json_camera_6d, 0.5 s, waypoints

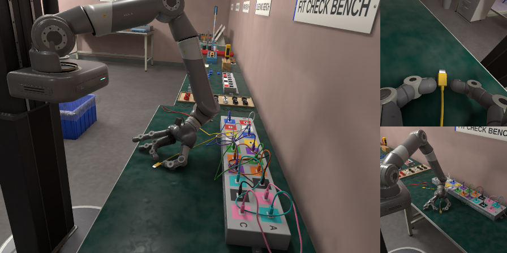R -110 127 1003, -63 71 -32, -75 -43 50, 23, tips 0 -24 158, 30 125 157, 0 22 160, -30 124 158. Base. Camera 1280, 6 -92 -39
{"arm": {"position": [-0.110, 0.127, 1.003], "rotation": [-0.220, -0.553, -0.804, -0.748, -0.434, 0.503], "gripper": 0.023, "thumb": [0.000, -0.024, 0.158], "index": [0.030, 0.125, 0.157], "middle": [0.000, 0.022, 0.160], "ring": [-0.030, 0.124, 0.158]}, "base": [0.000, 0.000, 0.000]}

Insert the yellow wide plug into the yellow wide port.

{"arm": {"position": [-0.110, 0.129, 1.004], "rotation": [-0.217, -0.550, -0.806, -0.748, -0.438, 0.500], "gripper": 0.010, "thumb": [0.000, -0.019, 0.158], "index": [0.030, 0.125, 0.157], "middle": [0.000, 0.014, 0.160], "ring": [-0.030, 0.125, 0.157]}, "base": [0.000, 0.000, 0.000]}
